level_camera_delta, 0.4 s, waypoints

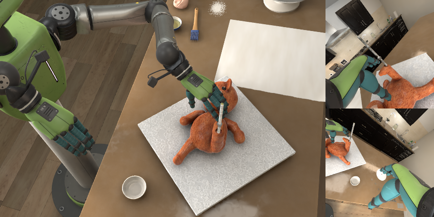R -293 761 414, 0 100 0, 88 0 -48, 96, tips 15 -12 123, 21 106 124, 4 106 125, -13 107 122, -28 104 102. L 64 954 584, 25 94 -23, -69 34 64, 96, tips 15 12 123, 21 -104 125, 4 -106 125, -13 -107 122, -28 -104 102. Camera 1183, -7 84 53, 100 8 0

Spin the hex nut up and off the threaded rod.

R500500500 L462498464500499501500t500500500i500498499m500499500r500500500l500500500
